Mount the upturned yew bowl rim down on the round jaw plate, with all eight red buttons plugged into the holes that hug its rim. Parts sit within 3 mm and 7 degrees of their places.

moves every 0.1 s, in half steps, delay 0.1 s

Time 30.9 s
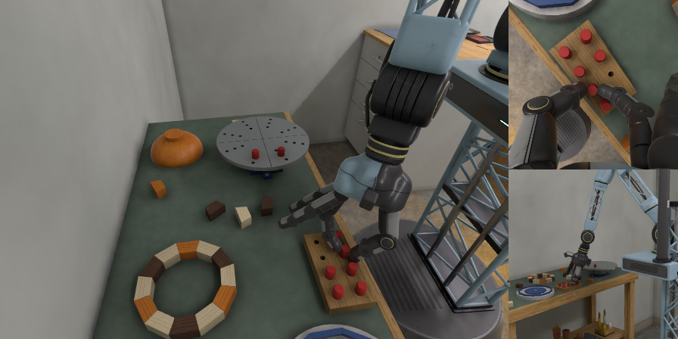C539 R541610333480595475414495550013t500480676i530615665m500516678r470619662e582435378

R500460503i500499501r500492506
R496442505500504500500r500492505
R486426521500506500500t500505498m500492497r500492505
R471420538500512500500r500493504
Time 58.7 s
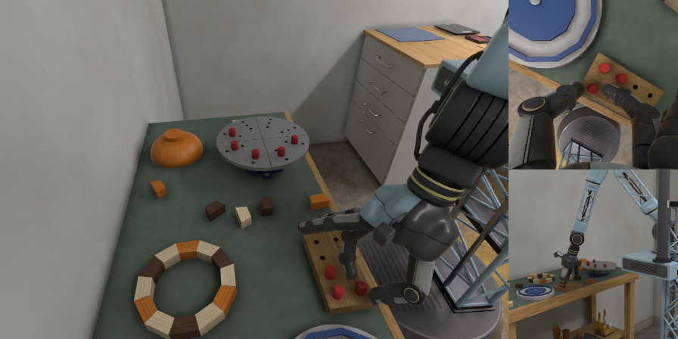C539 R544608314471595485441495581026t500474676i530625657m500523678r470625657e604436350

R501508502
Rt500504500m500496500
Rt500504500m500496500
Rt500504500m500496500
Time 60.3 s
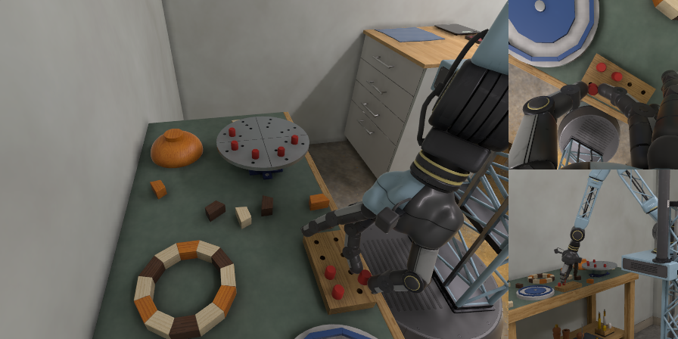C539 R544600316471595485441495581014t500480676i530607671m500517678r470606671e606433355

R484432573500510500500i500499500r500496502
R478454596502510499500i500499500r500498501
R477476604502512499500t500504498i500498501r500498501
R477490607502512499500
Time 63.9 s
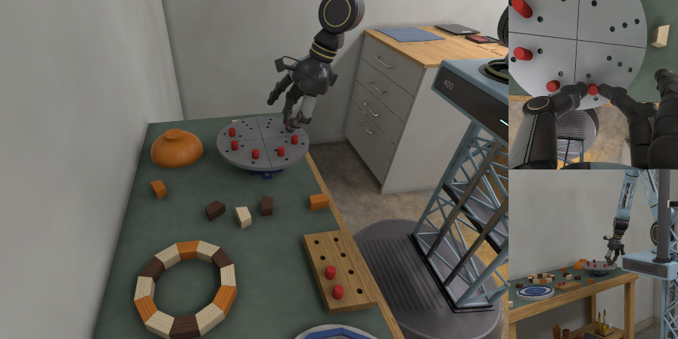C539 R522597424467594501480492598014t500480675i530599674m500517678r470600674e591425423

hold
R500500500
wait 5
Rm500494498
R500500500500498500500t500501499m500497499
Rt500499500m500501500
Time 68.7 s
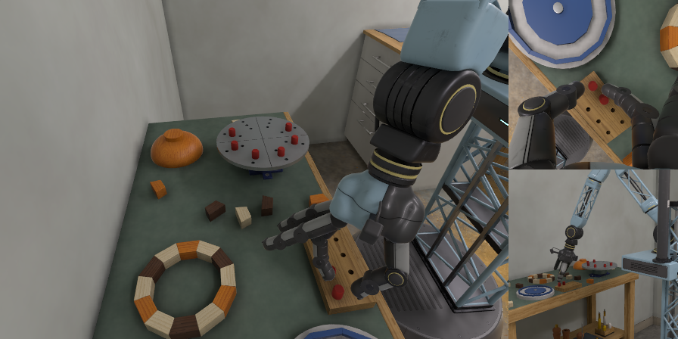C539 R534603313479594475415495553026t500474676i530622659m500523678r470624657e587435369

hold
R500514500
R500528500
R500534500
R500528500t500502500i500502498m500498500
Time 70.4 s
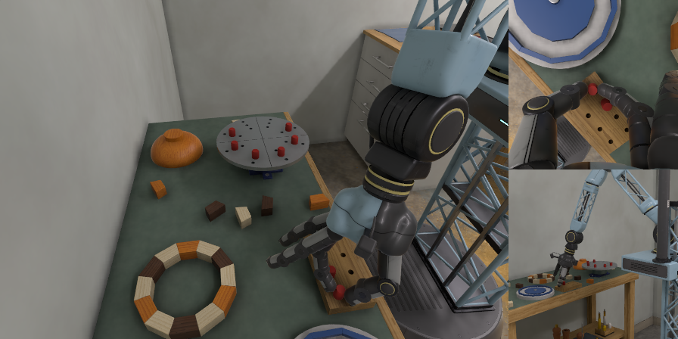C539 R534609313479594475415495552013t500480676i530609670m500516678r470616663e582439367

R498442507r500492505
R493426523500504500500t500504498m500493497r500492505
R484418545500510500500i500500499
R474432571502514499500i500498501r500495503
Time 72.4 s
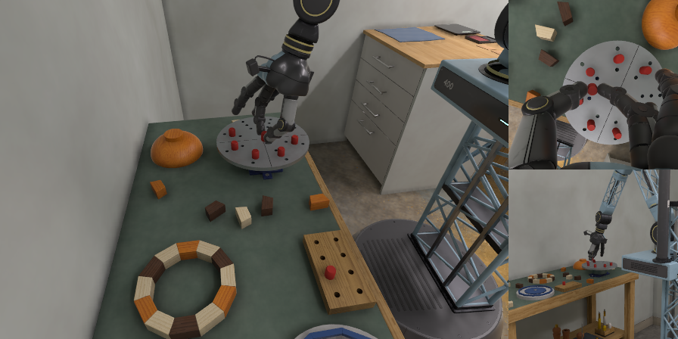C539 R504587399468594491455493589014t500479675i530600673m500516678r470600674e589425412

R463504605501514502500
R465510601501514502500
R468516589501512502500
R477522561500508500500
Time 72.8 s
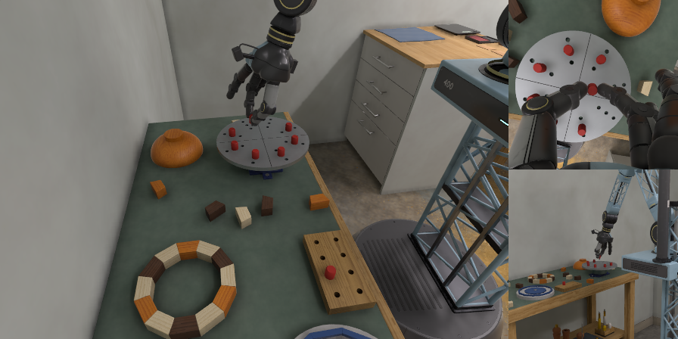C539 R497588421467594495464492593014t500479675i530600673m500516678r470600674e585428420

R487526538500504500500
R494516518
R498506504
hold
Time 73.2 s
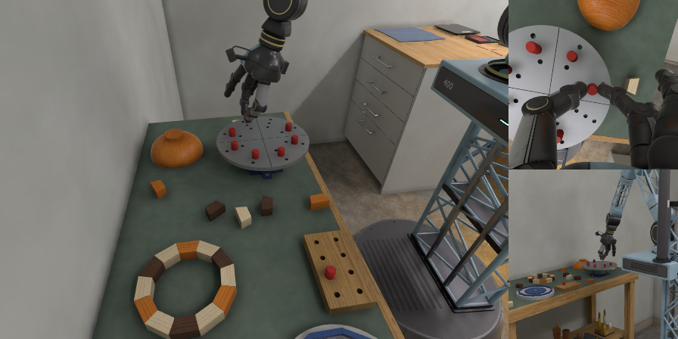C539 R493593431467594496468492594014t500479675i530600673m500516678r470600674e580431426

hold
R500502500
R502504499
R501508502
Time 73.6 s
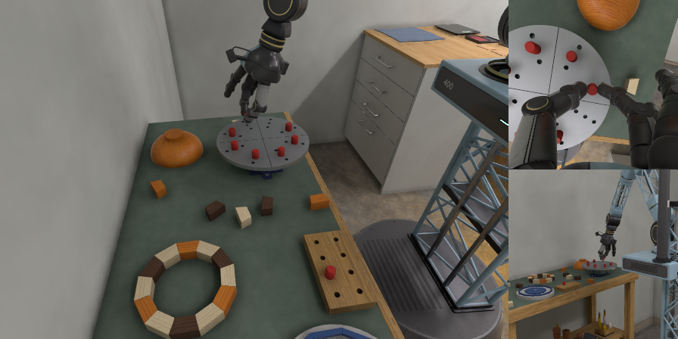C539 R493593431467594497468492594014t500479675i530600673m500516678r470600674e580431426

R501508502
R500508500
R500508500
R500508500
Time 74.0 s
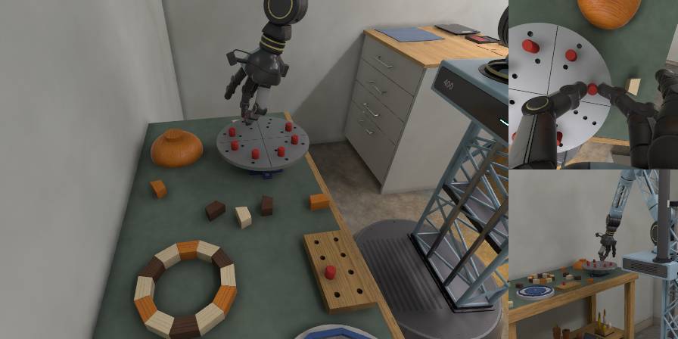C539 R493595431467594497468492594014t500479675i530600673m500516678r470600674e579432427

R501510502
R500510500
R500510500
R500508500
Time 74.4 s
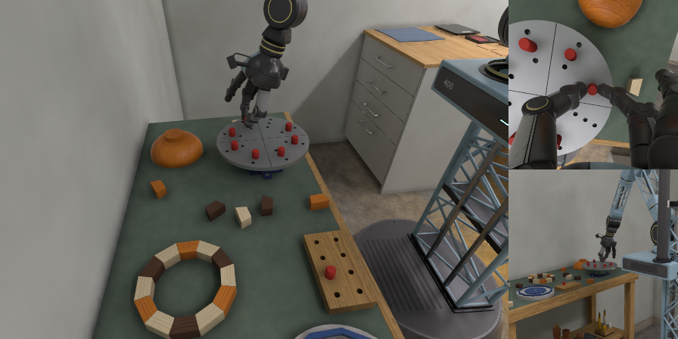C539 R493597431467594497468492594014t500479675i530600673m500516678r470600674e577433428

hold
R500502500
hold
hold
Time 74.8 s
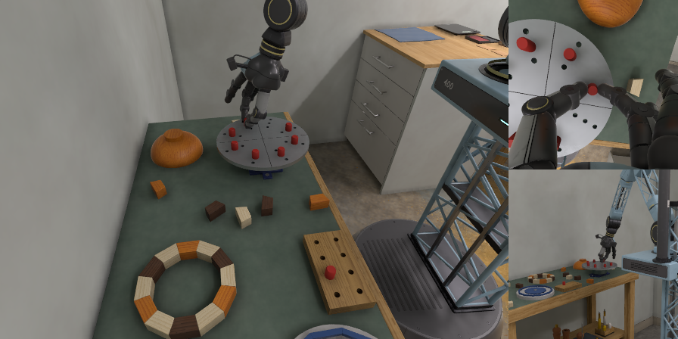C539 R493597431467594497468492594014t500480675i530600673m500516678r470600674e577434428

Rt500503499m500495498
R500502500500498500500t500501500m500498500
Rt500499500m500501500
hold
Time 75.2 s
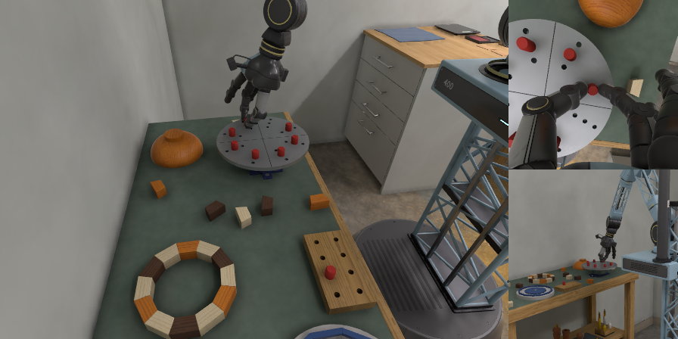C539 R493598431467594497467492594015t500480675i530600673m500517678r470600674e577434428

Rt500499500
Rt500498500m500501500
Rt500496500m500503500
Rt500494500m500504499
Rt500494500
Rt500494501m500502500
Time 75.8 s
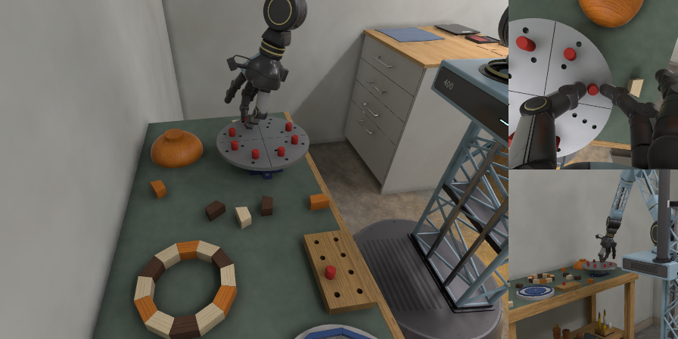C539 R493598431467594496467492594020t500477675i530600673m500520678r470600674e577434429

R500500500500502500500t500495501
R502498499
R502482496
R504466489500498500500t500496501
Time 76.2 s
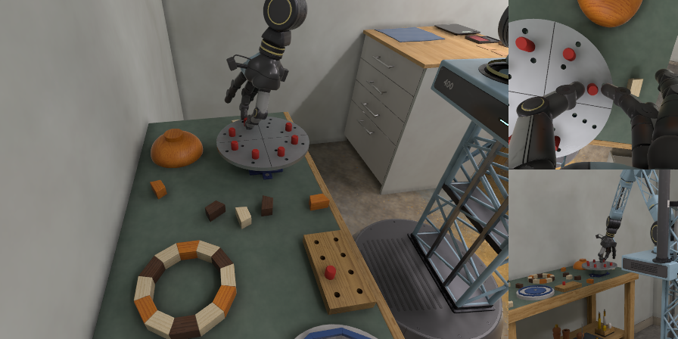C539 R493597431467594497468492594025t500474675i530600673m500523678r470600674e577434428

R515462461t500500501i500509495m500501500r500509495
R528470428500496500500t500503500i500517490r500516490
R535482402500496500500i500519488r500516489
R540490395500494500500i500515490r500513490
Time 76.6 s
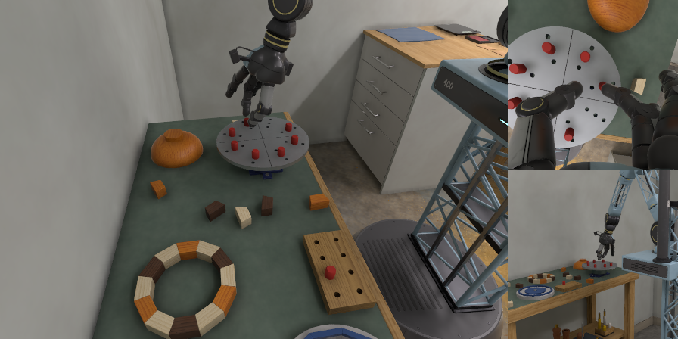C539 R496591423467594496466492594028t500472676i530608669m500523678r470608670e583429422

R541498392499494498500i500509493r500510492
R539500391499494498500i500505496r500507494
R541502392499494498500r500505496
R540500395499494498500i500502498
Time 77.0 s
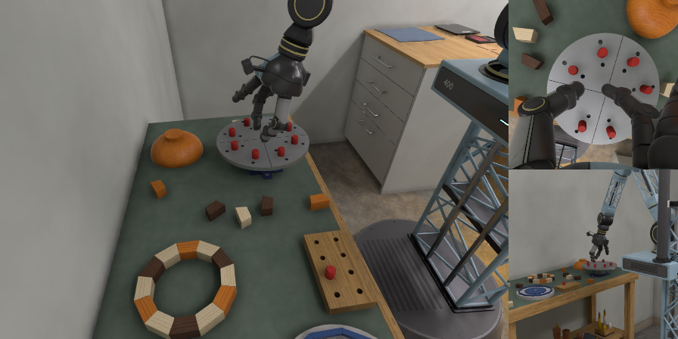C539 R504590401467594494463493593026t500474676i530623659m500523678r470622659e587426408

R538500399499494498500
R537500401499494498500e521496448
R538500399499494498500e522498453
R539500397499492498500e523498452
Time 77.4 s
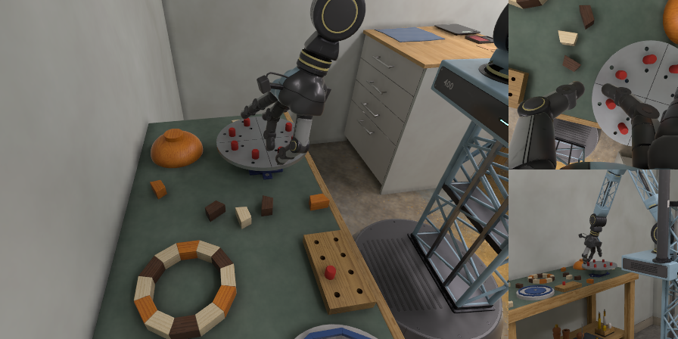C539 R512590379468594493459493591026t500474676i530624657m500523678r470625657e592425395

R541500392500492500500e524500449
R539500391498492501500e522500450
R541500392497494500500e522502450
R540500395499494498500e524504449
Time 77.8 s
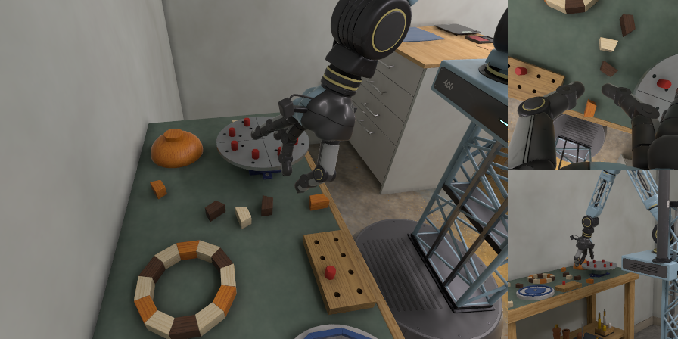C539 R520590357468594491454494589026t500474676i530625657m500523678r470625657e597425384

R539504397499494498500e523508444
R540510398499494498500
R535524405497496500500
R532544417497496500500
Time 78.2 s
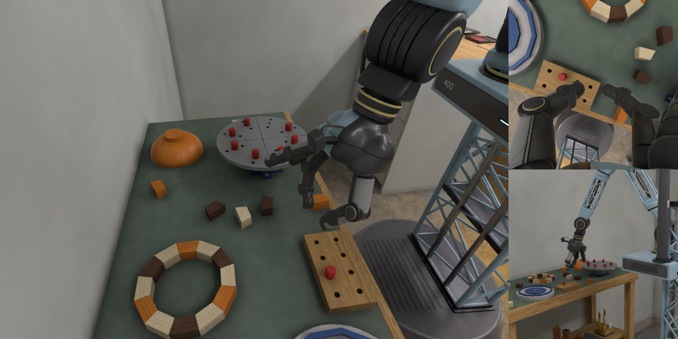C539 R528591335470595489451495587026t500474676i530625657m500523678r470625657e602426371

R523552439
R513550467500498500500
R506536488
R502518499
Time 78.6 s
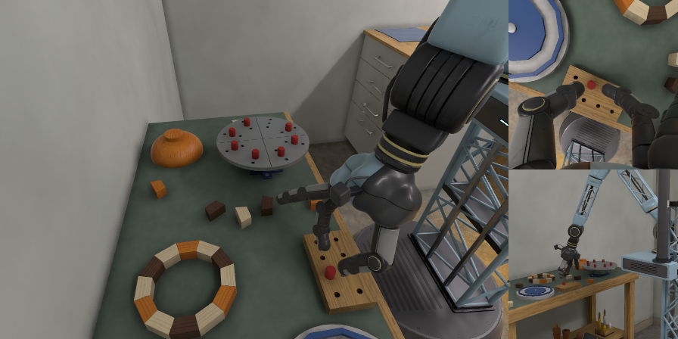C539 R532600322470595488449495586026t500474676i530625657m500523678r470625657e601433358

hold
hold
hold
R501516502
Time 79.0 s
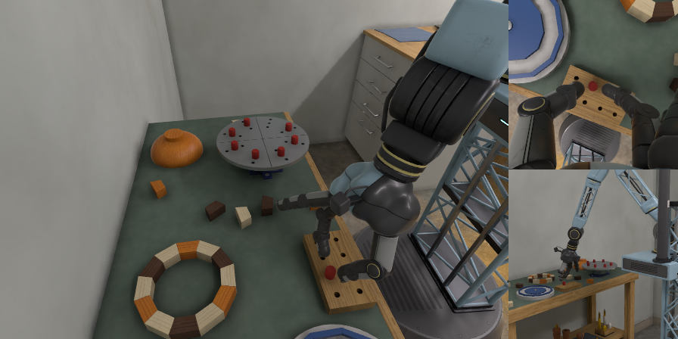C539 R533602321470595488449495586026t500474676i530625657m500523678r470625657e600434356

R500530503
R500536503
R500528500t500501500m500498500
R501518502t500505500m500495500
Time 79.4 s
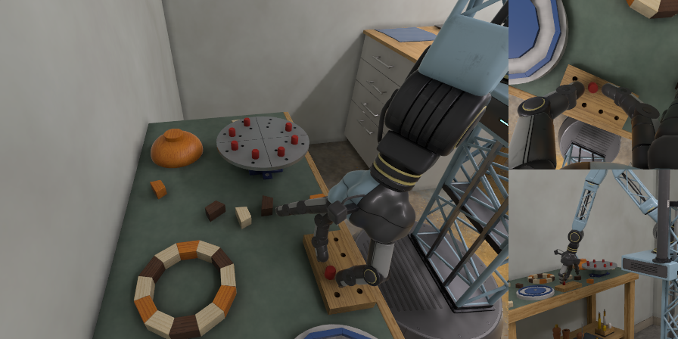C539 R532607322470595488449495586026t500474676i530625657m500523678r470625657e597437354

R500508500m500495500
Rt500505500m500495500
Rt500505500m500495500
Rt500505500m500495500
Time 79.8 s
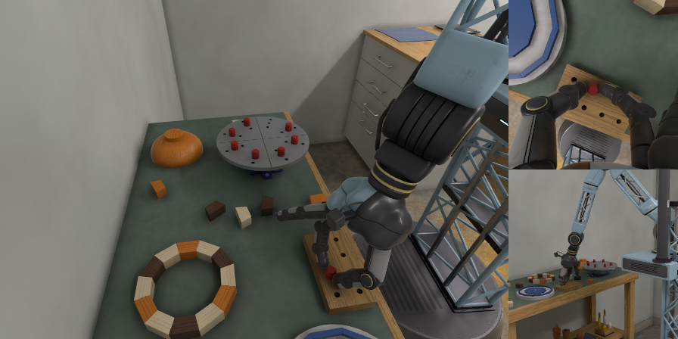C539 R533610322470595488449495586017t500478676i530625657m500519678r470625657e596439352

Rt500501500m500497499
Rt500504498i500496503m500492496r500496503
R500500500500498500500t500506497i500493506m500488495r500493506
Ri500493506m500490496r500493506
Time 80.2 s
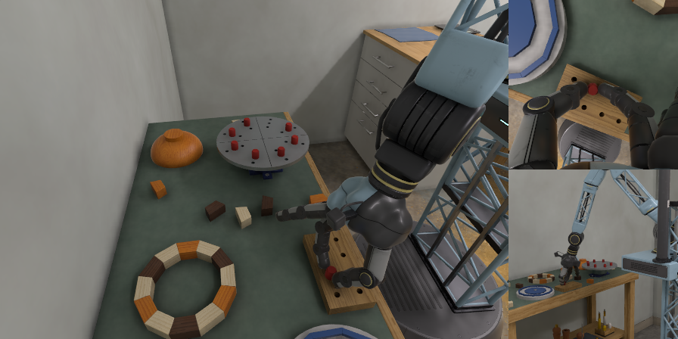C539 R533610322470595487449495586014t500480676i530622659m500517678r470622659e596439352

R500490500i500492506m500491497r500492506
R501478502i500492506r500492506
R500458503t500505498i500492506m500492497r500492506
R499442508500502500500i500492505r500492505
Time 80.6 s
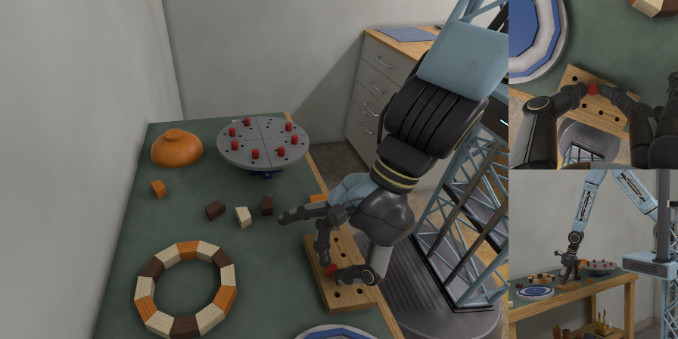C539 R533607322470595487448495585013t500480675i530613666m500517678r470613666e597437354

R495426526500504500500i500492505r500492505
R490418549500508500500i500494504r500494504
R482432575500510500500t500505499i500494503r500494503
R477454594500510500500i500496502m500492498r500496502
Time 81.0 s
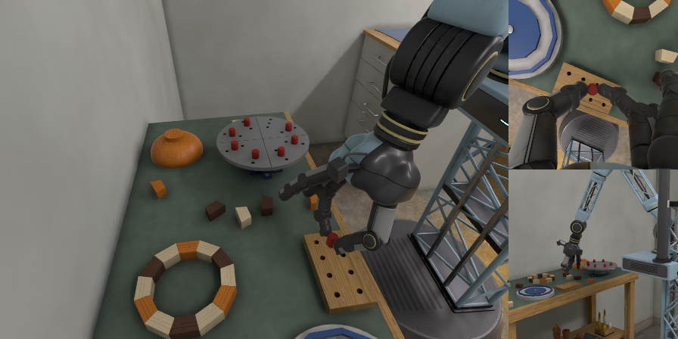C539 R531591329469594488452495587013t500480675i530605672m500517678r470605672e604428364

R474478606502510499500i500498501r500498501
R473490609503510500500i500498501r500498501
R475500611503512500500
R475500611501514502500
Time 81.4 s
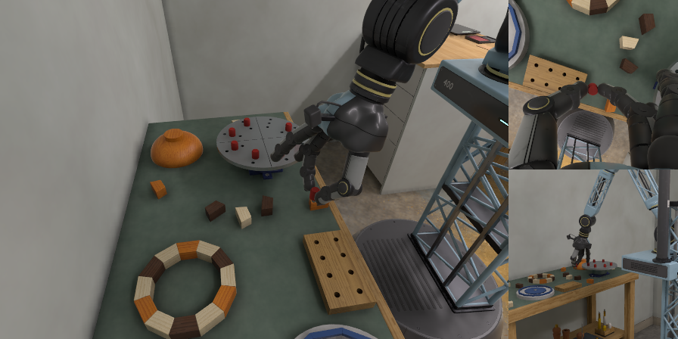C539 R526587351468594491458495591014t500480676i530601674m500517678r470601674e605423378

R474500614500514500500
R476500612503512500500
R475500611503512500500
R473500609503514500500
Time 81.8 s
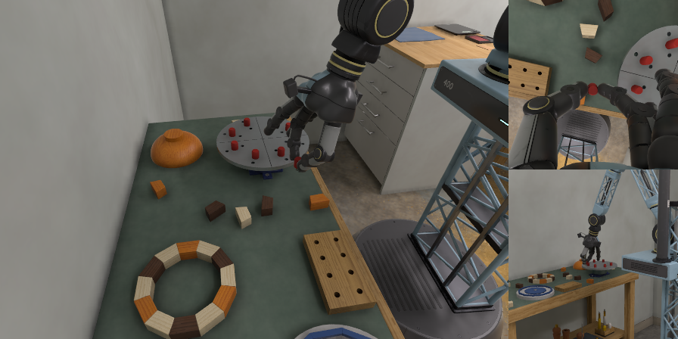C539 R522587374468594495466494594014t500480676i530600674m500517678r470600674e601422389

R473500612503514500500
R475500611503512500500
R475500611501512502500e483502553
R476500612501512502500e485504549
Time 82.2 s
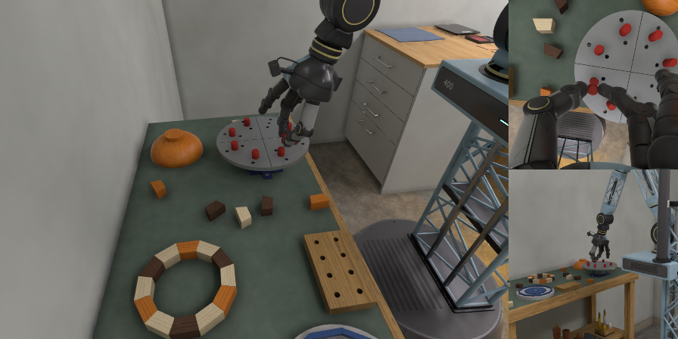C539 R516587397467594499475493597014t500480676i530600674m500517678r470600674e597422401

R476502610501512502500e484506545
R475502605502510499500e482508545
R477508601502510499500e475510550
R478516596501508502500e473514554
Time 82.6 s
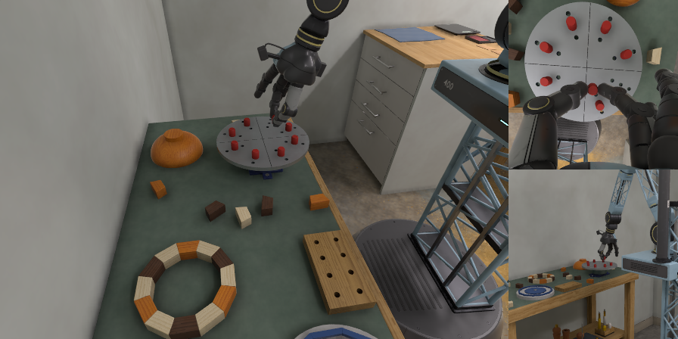C539 R512588420467594501483492598014t500480676i530600674m500517678r470600674e594423412

R484524571501506502500
R490526543
R496518518
R499508506
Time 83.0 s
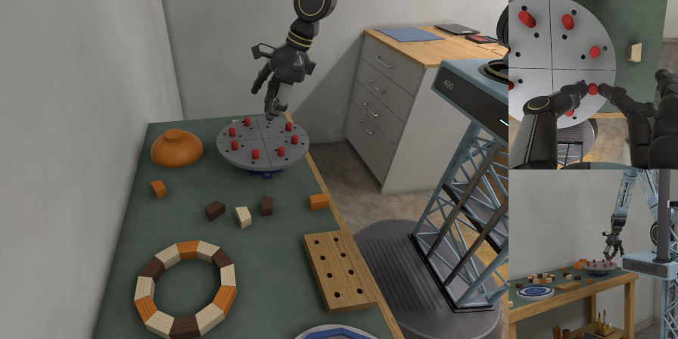C539 R509593433467594503486492599014t500480676i530600674m500517678r470600674e588426421

hold
hold
hold
hold
R500502500
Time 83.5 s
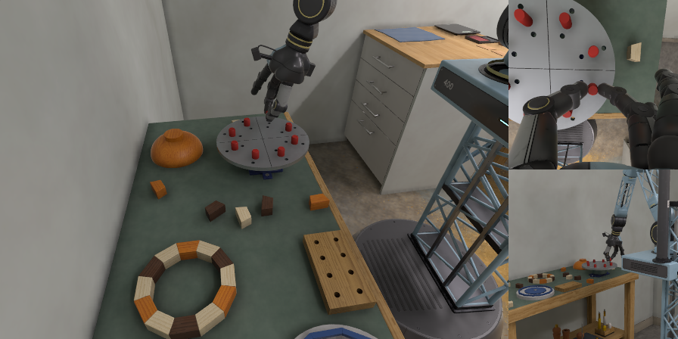C539 R509593433467594503486492599014t500480676i530600674m500517678r470600674e587426422

R501506502
R501508502
R503506500
R502506499
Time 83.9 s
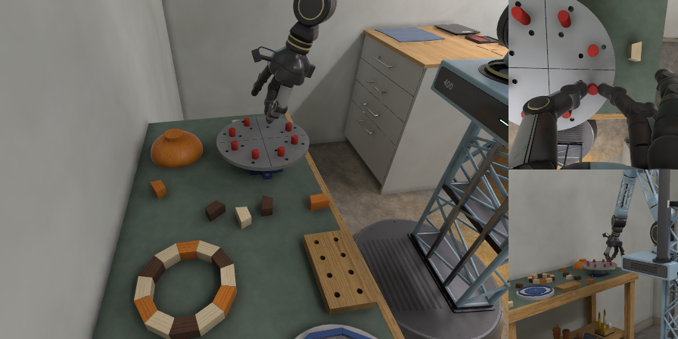C539 R509594433467594503486492599014t500480676i530600674m500517678r470600674e586427423

R500508500
R498510501
R500510500
R500510500
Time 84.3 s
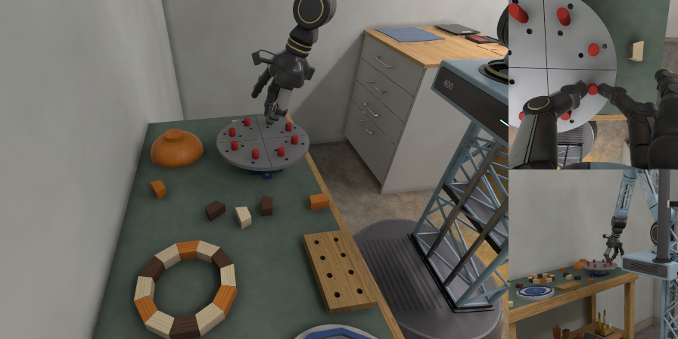C539 R509596433467594503486492599014t500480676i530600674m500517678r470600674e585428423

R500510500
hold
R500500500
hold
hold
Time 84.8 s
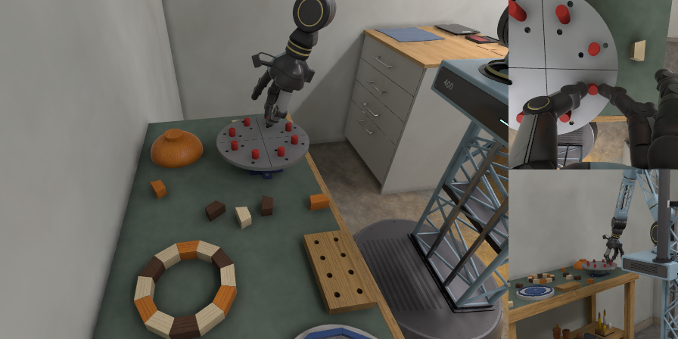C539 R509597433467594503486492599014t500480676i530600674m500517678r470600674e584429424

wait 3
Rm500493497
R500500500500498500500t500502499m500497499
Rt500499500m500500501
Rm500501500
Rt500499500
Rt500499500m500501499
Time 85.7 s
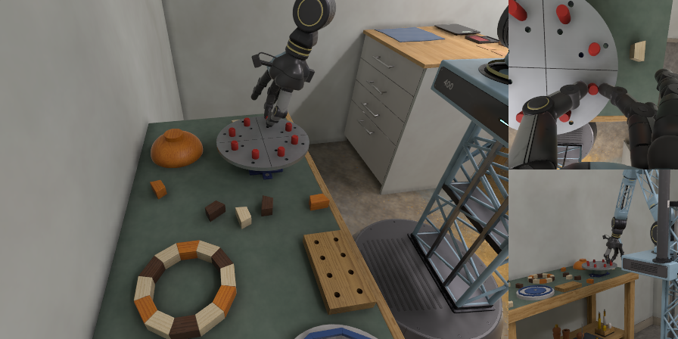C539 R509597433467594503485492599016t500479676i530600674m500518679r470600674e584429424

Rt500498500
Rt500494500i500503498m500506500r500503498
Rt500493500i500514492m500505500r500514492
Rt500493500i500516490r500516490
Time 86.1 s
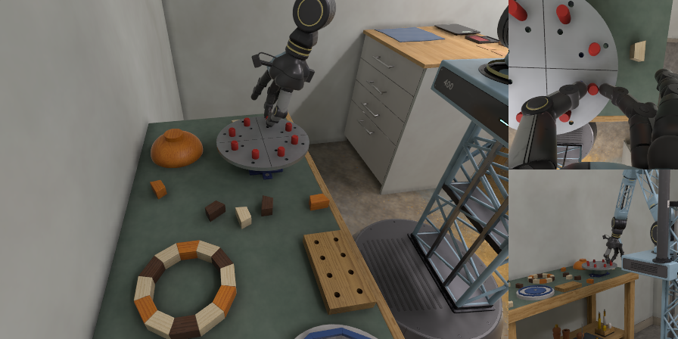C539 R509597433467594503485492599019t500478676i530600674m500520678r470600674e584429424

Rt500494500i500516489r500516489
Ri500512490m500500499r500512491
R500498500500502500500i500509493r500509493
R500486500500500500500i500506495
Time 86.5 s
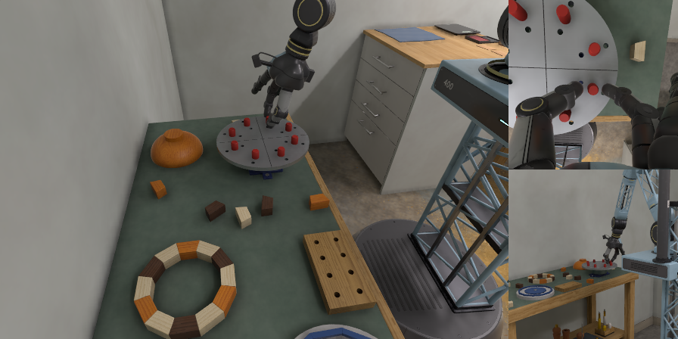C539 R509597433467594503485492599029t500471676i530618662m500524678r470619662e584429424

R499470498t500501500r500502498
R492452499t500504500r500501499
R479442496i500502498
R462452494r500503497
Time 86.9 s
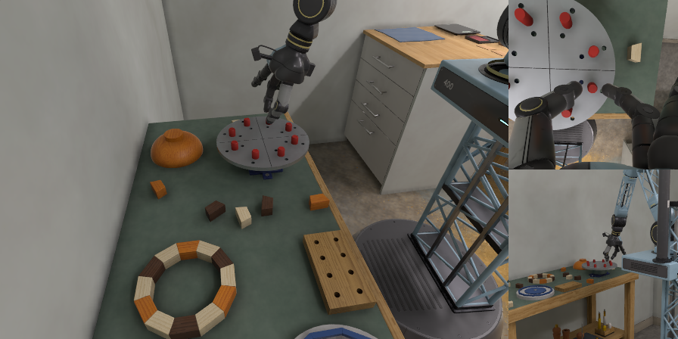C539 R508592433467594503485492599029t500471676i530622659m500524678r470623659e588426422

R455470492
R468488495
hold
hold
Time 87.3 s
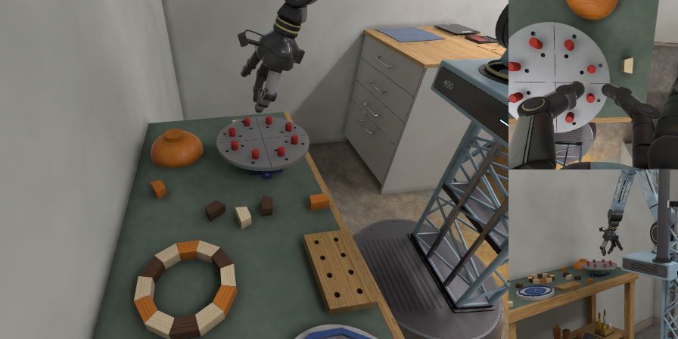C539 R501585432467594503485492599026t500474676i530622659m500524678r470623659e590425417

hold
Rm500500501
Rt500491504m500509504
Rt500469507m500531506
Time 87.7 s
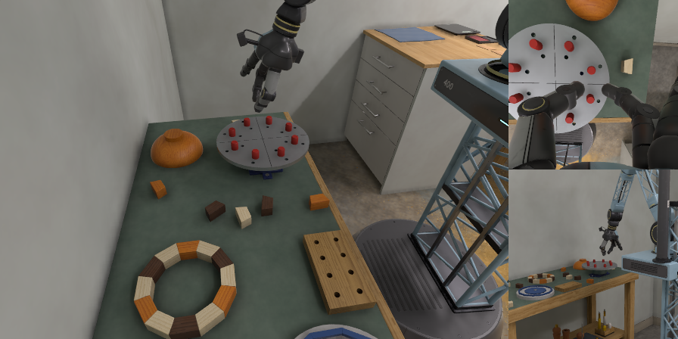C539 R501584432467594503485492599026t500474676i530622659m500524678r470622659e590425417

Rt500446504m500552503
Rt500445498m500554497
Rt500458493m500539493
Rt500478494m500519495
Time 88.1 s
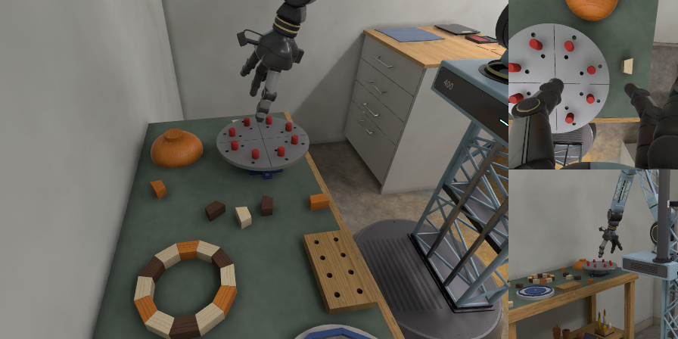C539 R501584432467594503485492599118t500430683i530622659m500571683r470622659e590425417

Rt500489496
hold
Rt500499499m500499500r500502498
R492496499t500504499m500495500
